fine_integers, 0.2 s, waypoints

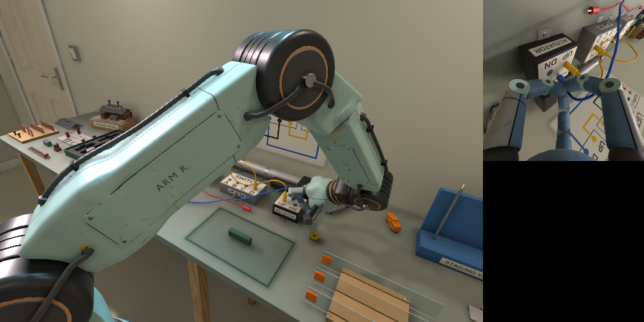R 549 -116 933, 35 71 -61, 31 53 79, 1, tips 0 -4 130, 10 4 135, -9 6 134. Base. Camera -54 -287 1391, 74 45 -49, 53 -85 2
54910,-11646,93281,6564,25839,12716,68,0,-429,13048,960,430,13455,-851,566,13381,0,0,0

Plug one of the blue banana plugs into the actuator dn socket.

54973,-11502,92377,6579,25906,12657,359,0,456,12322,-1072,-623,11662,1017,-591,11707,-36,-25,2
